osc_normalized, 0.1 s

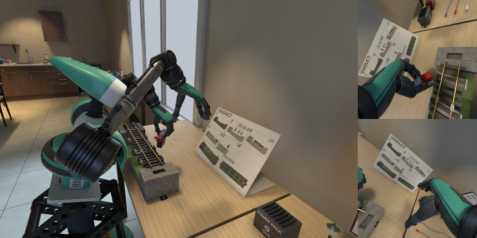R 401 -282 356, 0 0 -100, 100 0 0, 96, tips 15 -12 123, 21 106 124, 4 106 125, -13 107 122, -28 104 102. L 375 -72 206, -6 16 -98, -74 65 15, 15, tips 15 -32 124, 23 -62 125, 7 -62 125, -10 -43 56, -22 -42 51. Base. Camera 77 -865 594, 41 84 -35, 90 -43 2

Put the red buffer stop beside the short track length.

[0.000, 0.000, 0.000, 0.000, 0.000, 0.000, -1.00, 0.000, 0.000, 0.000, 0.000, 0.000, 0.000, 0.000, 0.000, 0.000, 0.000, 0.000, 0.000, 0.000, 0.000, 0.000, -0.037, -0.078, 0.003, 0.021, 0.005, -0.115, 0.99, 0.000, 0.000, 0.000, 0.000, 0.000, 0.000, 0.000, 0.000, 0.000, 0.000, 0.000, 0.000, 0.000, 0.000, 0.000, 0.000, 0.000, 0.000]
